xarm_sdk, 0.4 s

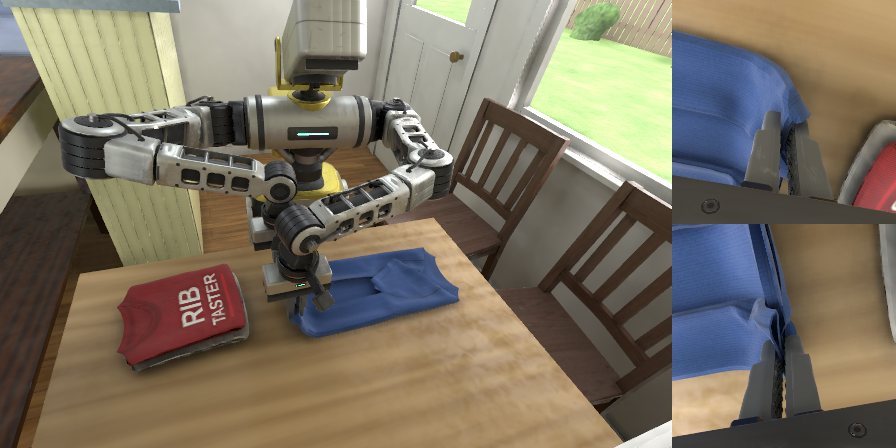R 333 -100 839, 3 0 -100, 10 -99 0, 5. L 452 -87 839, -3 -2 -100, 11 -99 1, 7. Base. Camera 853 -151 1395, -74 23 -64, 23 97 9
right.set_servo_cartesian([333.0, -100.1, 839.0, 180.0, -2.0, 6.0])
right.set_gripper_position(37)
left.set_servo_cartesian([452.5, -87.2, 838.7, 179.4, 2.1, 6.3])
left.set_gripper_position(57)
base.move(0.0, 0.0, 0.0)

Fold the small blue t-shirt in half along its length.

right.set_servo_cartesian([330.8, -76.2, 879.2, 177.6, -1.8, 6.1])
right.set_gripper_position(49)
left.set_servo_cartesian([449.4, -63.2, 879.0, 176.5, 2.3, 6.1])
left.set_gripper_position(53)
